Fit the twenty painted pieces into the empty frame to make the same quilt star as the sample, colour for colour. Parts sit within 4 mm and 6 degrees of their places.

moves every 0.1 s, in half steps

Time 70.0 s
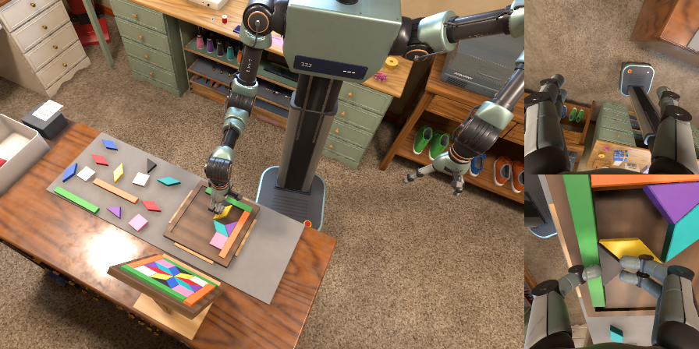C557 R480785402500600500456500410022t500479630i512518631m488518631e495731480 L641713385500600500402500519126t500575645i512426647m488426647e675603435

R499498502t500496500i500504500m500504500
R499494502t500495500i500505500m500505500
R499484502t500495500i500506500m500506500
R497476505t500498500i500504500
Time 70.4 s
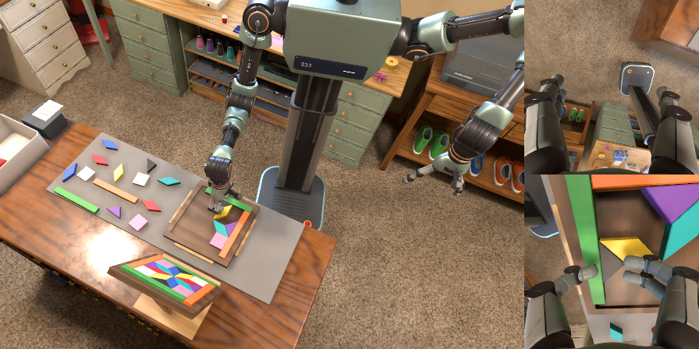C557 R480783402500600500456500410033t500473630i512524631m488523631e495731480 L641713385500600500402500519126t500575645i512426647m488426647e675603435

R478476512500496500500m500503499
R455484524500490500500
R424492540500486500500
R397496551500482500500
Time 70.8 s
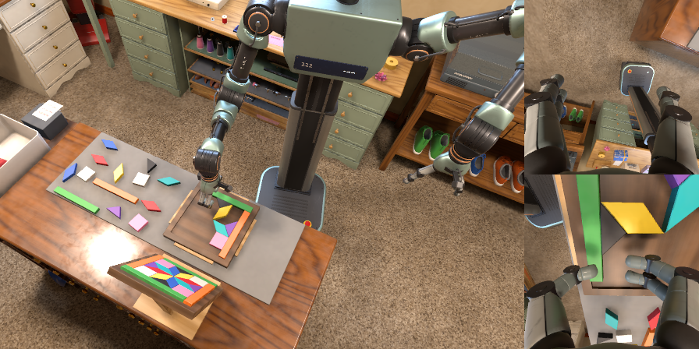C557 R467780408499600500464500407035t500473630i512525631m488525630e485729484 L641713384500600500402500519126t500575645i512426647m488426647e675603435

R382496556498478499500
R384498557499478497500
R387500557500478500500
R388502555500478500500
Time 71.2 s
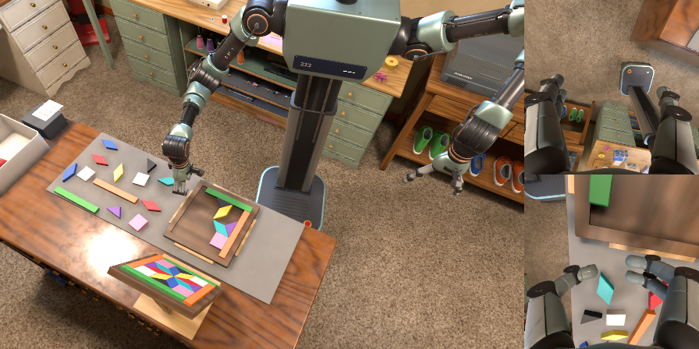C557 R442780420500600500480500402035t500473630i512525631m488525630e462719496 L640713385500600500402500519126t500575645i512426647m488426647e675603435

R404510548500482500500
R421516540500486500500
R448514527500490500500
R474508515499494502500
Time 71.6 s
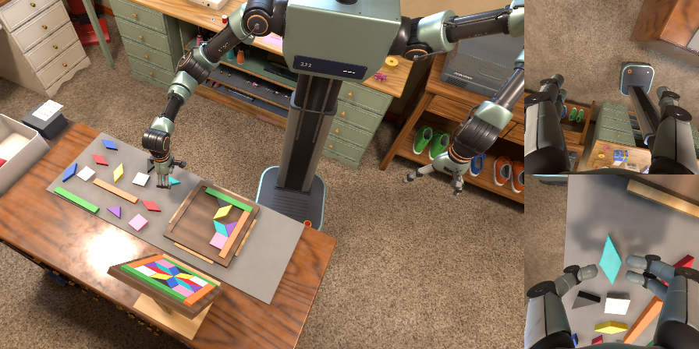C557 R427783427501600500490500401035t500473630i512525631m488525630e453710501 L640713385500600500402500519126t500575645i512426647m488426647e675603435

R490502508
hold
hold
hold
hold
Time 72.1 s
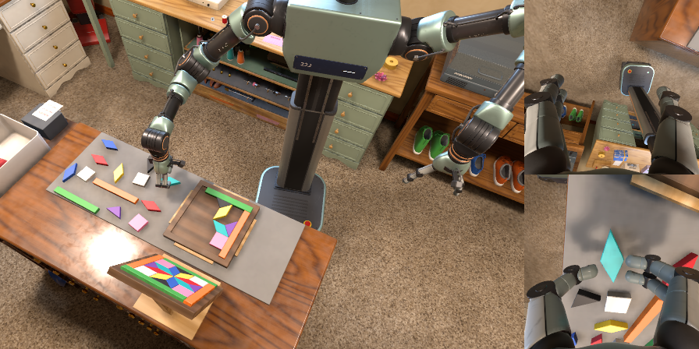C557 R426784427500600500490500400035t500473630i512525631m488525630e452710501 L640713385500600500402500519126t500575645i512426647m488426647e675603435

R502510501
R502520501
R501520503
R501514503
